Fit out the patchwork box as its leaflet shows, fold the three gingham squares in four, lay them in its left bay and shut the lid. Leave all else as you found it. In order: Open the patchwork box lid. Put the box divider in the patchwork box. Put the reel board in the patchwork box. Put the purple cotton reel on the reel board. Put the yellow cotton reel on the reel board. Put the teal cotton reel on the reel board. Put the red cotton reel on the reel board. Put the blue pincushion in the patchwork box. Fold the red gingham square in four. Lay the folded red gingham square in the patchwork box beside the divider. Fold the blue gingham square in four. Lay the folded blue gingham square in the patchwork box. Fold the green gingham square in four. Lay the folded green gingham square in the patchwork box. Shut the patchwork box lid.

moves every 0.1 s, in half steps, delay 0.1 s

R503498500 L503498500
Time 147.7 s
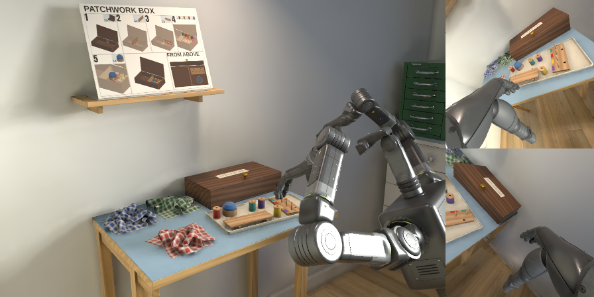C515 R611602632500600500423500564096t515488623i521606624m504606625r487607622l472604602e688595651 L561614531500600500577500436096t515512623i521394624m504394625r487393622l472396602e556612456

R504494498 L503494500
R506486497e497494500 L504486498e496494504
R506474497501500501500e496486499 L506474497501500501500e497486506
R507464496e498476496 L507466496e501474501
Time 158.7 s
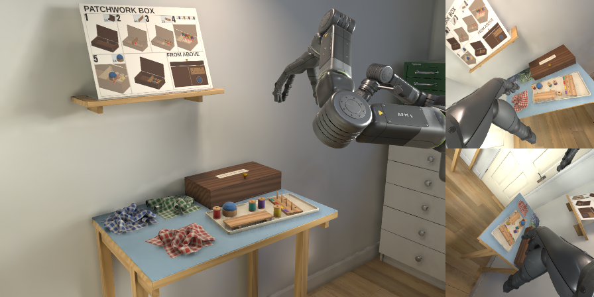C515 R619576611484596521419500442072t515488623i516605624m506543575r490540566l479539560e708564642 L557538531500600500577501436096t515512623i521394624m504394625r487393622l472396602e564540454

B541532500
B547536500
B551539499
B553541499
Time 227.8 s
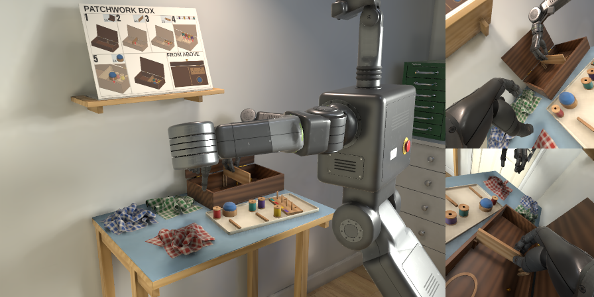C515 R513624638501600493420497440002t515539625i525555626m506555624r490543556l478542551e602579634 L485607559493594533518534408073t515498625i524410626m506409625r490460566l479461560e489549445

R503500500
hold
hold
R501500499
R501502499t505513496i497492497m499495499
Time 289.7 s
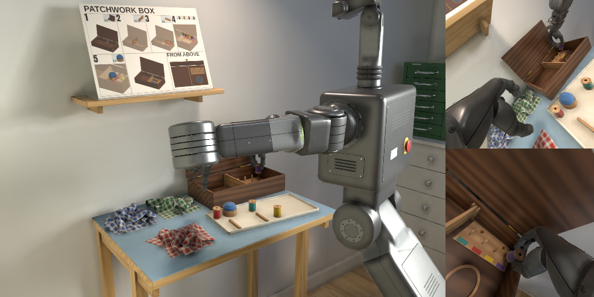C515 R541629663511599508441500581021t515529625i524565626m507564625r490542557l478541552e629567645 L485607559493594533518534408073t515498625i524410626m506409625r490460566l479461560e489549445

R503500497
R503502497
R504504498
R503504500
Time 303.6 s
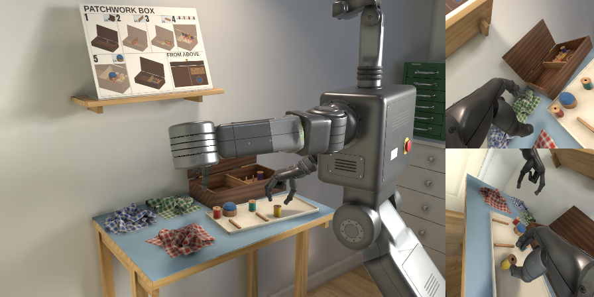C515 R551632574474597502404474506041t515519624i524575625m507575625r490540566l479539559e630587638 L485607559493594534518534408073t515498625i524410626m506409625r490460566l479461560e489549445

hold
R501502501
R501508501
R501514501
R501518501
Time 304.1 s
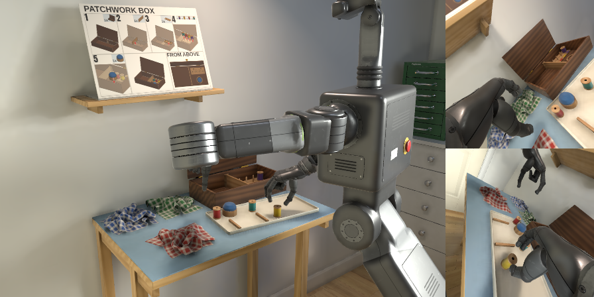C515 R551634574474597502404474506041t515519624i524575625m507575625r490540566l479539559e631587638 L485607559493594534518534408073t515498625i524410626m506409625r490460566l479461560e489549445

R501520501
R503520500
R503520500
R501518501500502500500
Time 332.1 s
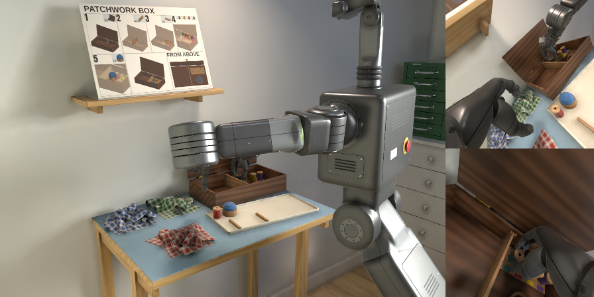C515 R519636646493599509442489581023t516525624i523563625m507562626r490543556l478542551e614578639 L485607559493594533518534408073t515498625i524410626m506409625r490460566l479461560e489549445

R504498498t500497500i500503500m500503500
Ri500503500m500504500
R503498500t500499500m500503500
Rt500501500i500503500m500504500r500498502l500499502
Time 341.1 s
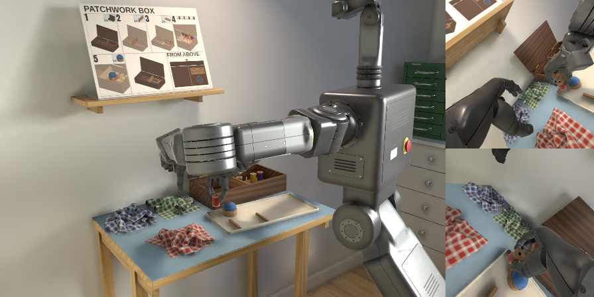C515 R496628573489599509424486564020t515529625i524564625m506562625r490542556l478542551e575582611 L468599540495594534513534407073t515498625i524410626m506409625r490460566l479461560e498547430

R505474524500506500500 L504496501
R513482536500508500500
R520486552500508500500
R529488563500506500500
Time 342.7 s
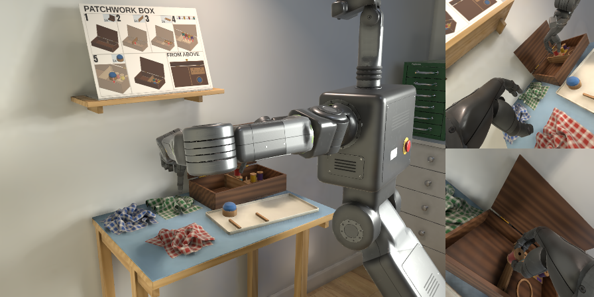C515 R518619625491599511437486576020t515529625i524564625m506562625r490542556l478542551e609573639 L469599540495594534513534407073t515498625i524410626m506409625r490460566l479461560e498547430

R538502577500504500500e556490517
R533506570500506500500e546492513
R528506564
R520506552500504500500
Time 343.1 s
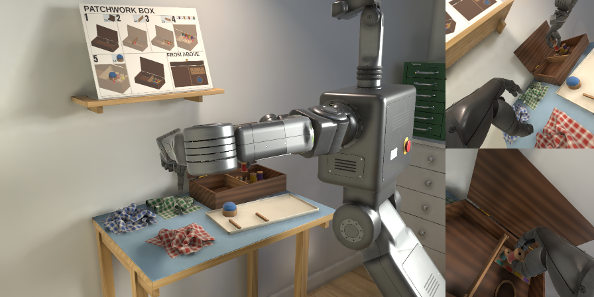C515 R525620640492599511439486578020t515529625i524564625m506562625r490542556l478542551e620571642 L469599540495594534513534407073t515498625i524410626m506409625r490460566l479461560e498547430

R513506542500506500500
R504514525t502511497i499494498m500496499r500501500
R499520516
R497526506
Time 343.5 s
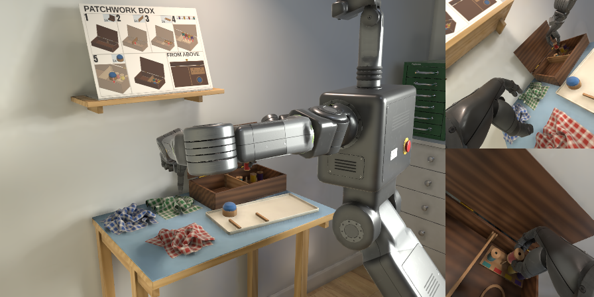C515 R528623650492599511442486580020t515529625i524564625m506562625r490542556l478542551e624571643 L469599540495594534513534407073t515498625i524410626m506409625r490460566l479461560e498547430

R499528504
R499524501
R501514501
R503506500
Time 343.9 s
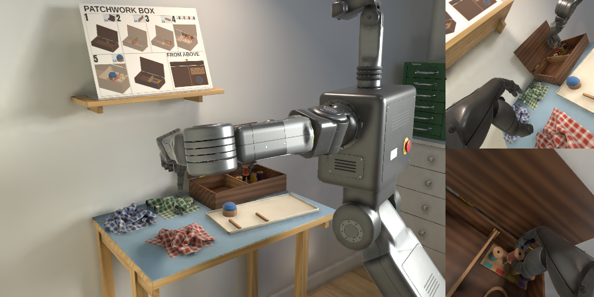C515 R527628652492599511442486580020t515529625i524565625m506563626r490543556l478542551e623574642 L469599540495594534513534407073t515498625i524410626m506409625r490460566l479461560e498547430

hold
hold
hold
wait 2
R501498499499500499500
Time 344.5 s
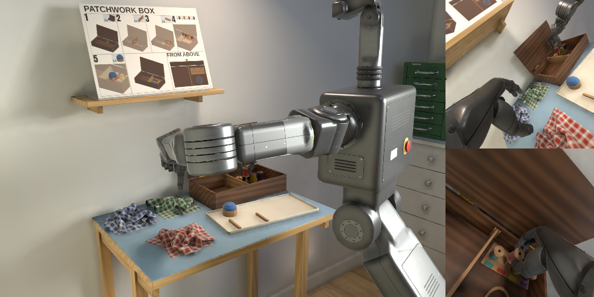C515 R527629652492599511442486580020t515529625i524565625m506563626r490543556l478542551e623575642 L469599540495594534513534407073t515498625i524410626m506409625r490460566l479461560e498547430

R503498497
R503498497497500500500
R503498500
R501500501
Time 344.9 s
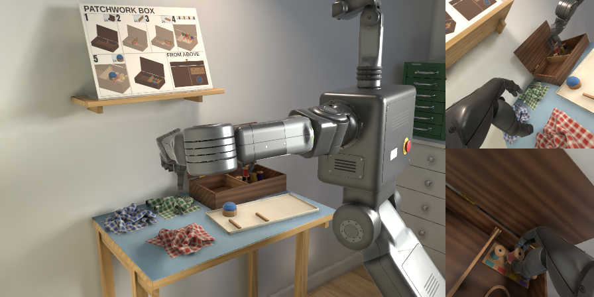C515 R527629651493599510441488580020t515529625i524565625m506563626r490543556l478542551e623574642 L469599540495594534513534407073t515498625i524410626m506409625r490460566l479461560e498547430

R503502500
R503502500
R503504500
R503504500
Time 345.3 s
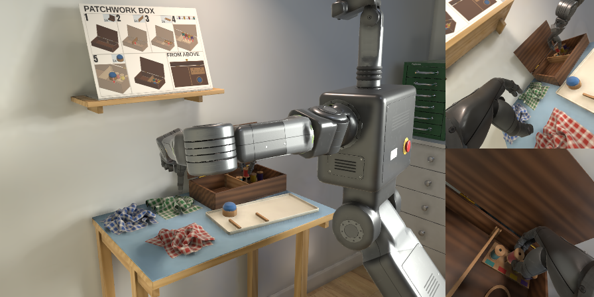C515 R528630651493599510441488580020t515529625i524565625m506563626r490543556l478542551e623575642 L469599540495594534513534407073t515498625i524410626m506409625r490460566l479461560e498547430

R501504499
R501502501
R501502501
hold
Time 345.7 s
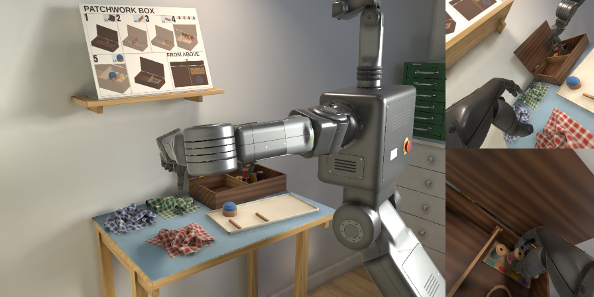C515 R527631651493599510441488580020t515529625i524565625m506563626r490543556l478542551e623575642 L469599540495594534513534407073t515498625i524410626m506409625r490460566l479461560e498547430

R503500500
hold
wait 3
R503500500
R503502500
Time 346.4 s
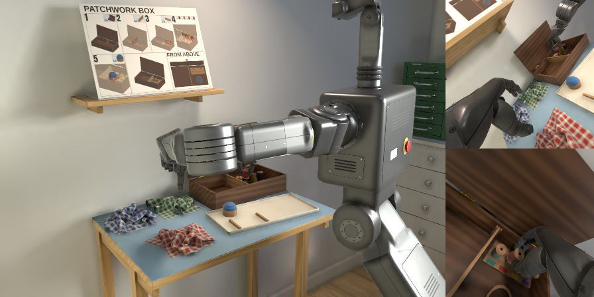C515 R528632651493599510441488580020t515529625i524565625m506563626r490543556l478542551e623575642 L469599540495594534513534407073t515498625i524410626m506409625r490460566l479461560e498547430

R503506500
R501508499
R501508499t500511497i499494499
R501508501
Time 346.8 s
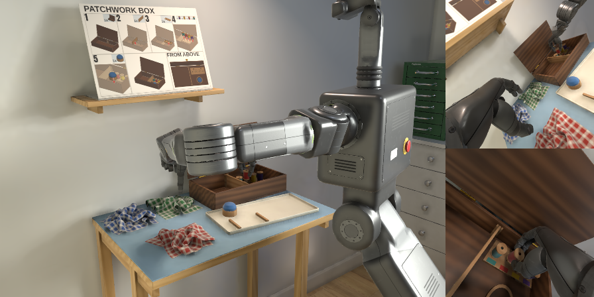C515 R528633651493599510441488580020t516529625i524565625m506563626r490543556l478542551e623576642 L469599540495594534513534407073t515498625i524410626m506409625r490460566l479461560e498547430

R501510501
R503508500
R503506500e497496500
R503504500
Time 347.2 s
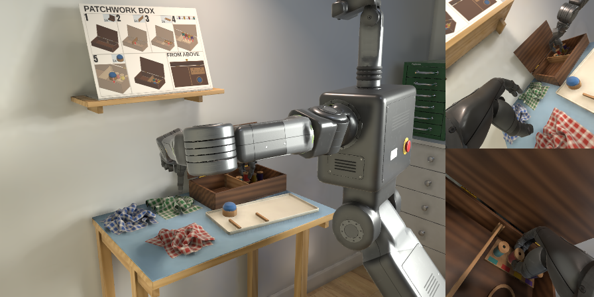C515 R528635651493599510442488580020t515529624i524565625m506563626r490543556l478542551e623577641 L469599540495594534513534407073t515498625i524410626m506409625r490460566l479461560e498547430

hold
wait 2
Rt501508498i499495499m500497499
Rt500503500i500498500m500499500
Rt500499500i500501500m500501500
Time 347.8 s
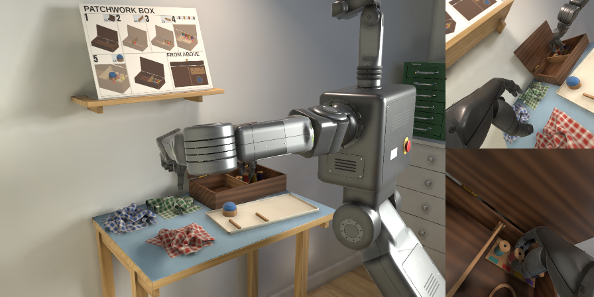C515 R528636651493599510441488580020t515529624i524565626m506563626r490543556l478542551e623577641 L469599540495594534513534407073t515498625i524410626m506409625r490460566l479461560e498547430

Rt500499500i500501500m500501500
Rt500498500i500502500m500502500
Rt500498500i500503500m500503500
Rt500496500i500505500m500507500r500499501l500499501
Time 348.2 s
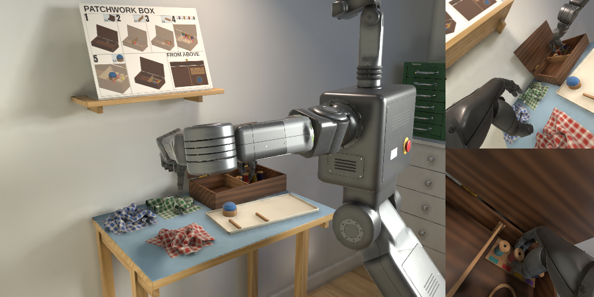C515 R528636651493599510441488580024t515527625i524566626m506564626r490543556l478542551e623577641 L469599540495594534513534407073t515498625i524410626m506409625r490460566l479461560e498547430

Ri500503500m500505500r500498504l500500503
Rr500499504l500499504
Rm500500499r500499507l501498506
Rr500499505l501498503
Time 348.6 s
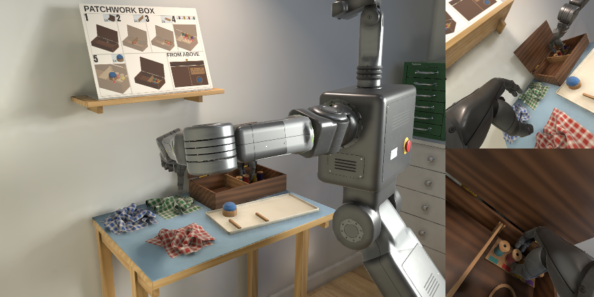C515 R528636651493599510441488580032t514523625i524570626m506570626r490541559l478542554e623577641 L469599540495594534513534407073t515498625i524410626m506409625r490460566l479461560e498547430

Rt501500500r500499505
Rr500500502l500500502
Rr500500502
R501498499
hold
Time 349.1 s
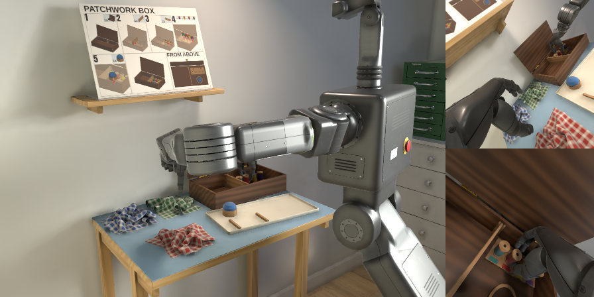C515 R528636651493599510441488580032t515523625i524570626m506570625r490540565l478540558e623577641 L469599540495594534513534407073t515498625i524410626m506409625r490460566l479461560e498547430

Rl501499501
hold
R503498500
R503490500
R503482500
R501470501
R503464500
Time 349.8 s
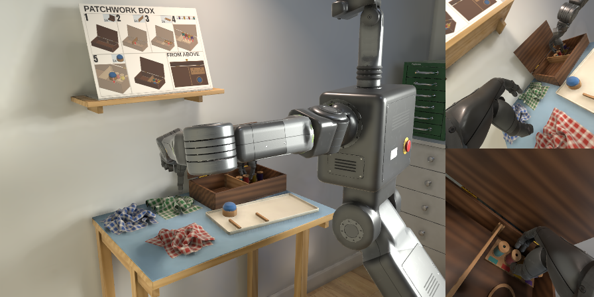C515 R528634651493599510441488580032t515523625i524570626m506570625r490540566l479539560e623576641 L469599540495594534513534407073t515498625i524410626m506409625r490460566l479461560e498547430

R503462494
R504464490
R502464486
R504466481
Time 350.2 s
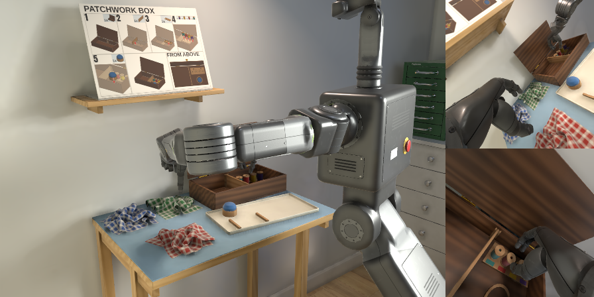C515 R528627650493599510442488580032t515523625i524570626m506570625r490540566l479539560e624573642 L469599540495594534513534407073t515498625i524410626m506409625r490460566l479461560e498547430

R504472481
R504480484
hold
hold
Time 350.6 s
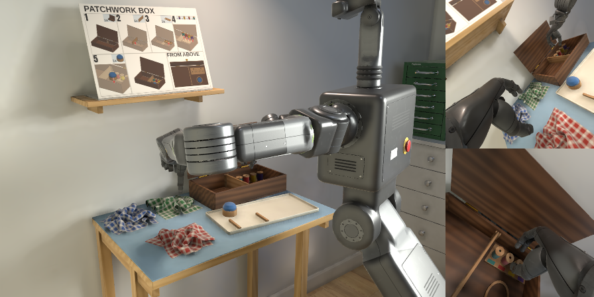C515 R528621646493599510442488580032t515523625i524570626m506570625r490540566l479539560e623572643 L469599540495594534513534407073t515498625i524410626m506409625r490460566l479461560e498547430

hold
R503498500
R501498499t500498499i500502499m500502500
R501496496501498499500t500493499i500507499m500508500
R501494490501496499500t500487500i500513500m500513500
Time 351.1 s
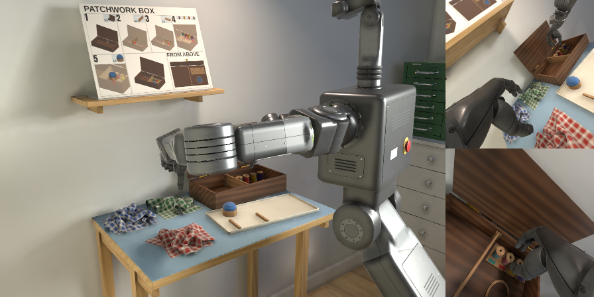C515 R528621646493599510441488580034t515522624i524571625m506571625r490540566l479539560e623572643 L469599540495594534513534407073t515498625i524410626m506409625r490460566l479461560e498547430

R501492479501492499500t500484500i500516500m500516500
R499490469500488497500e497490503
R497486459500482497500e494486503
R497484451501476496500
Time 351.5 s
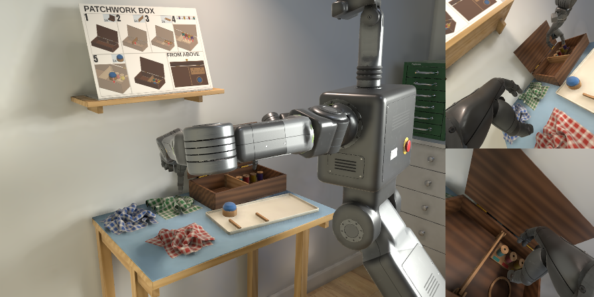C515 R528620641494599510436488576066t515506624i524587625m506587625r490540566l479539560e622571643 L469599540495594534513534407073t515498625i524410626m506409625r490460566l479461560e498547430

R497482442500472494500
R495484438500472494500
R492484438500470494500
R491488439501468493500
